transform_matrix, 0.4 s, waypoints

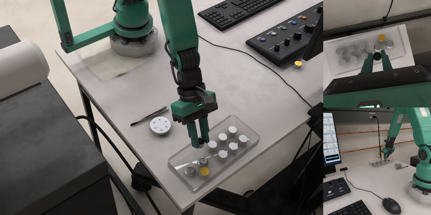R 499 -117 63, 50 -12 -86, -2 -99 12, 23. Camera 834 -490 781, -52 38 -77, 59 81 1
matrix: 0.867 -0.020 0.497 0.499 0.044 -0.992 -0.117 -0.117 0.496 0.123 -0.860 0.063; gripper: 0.023

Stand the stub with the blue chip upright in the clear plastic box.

matrix: 0.867 -0.020 0.497 0.499 0.044 -0.992 -0.117 -0.117 0.496 0.124 -0.860 0.038; gripper: 0.014
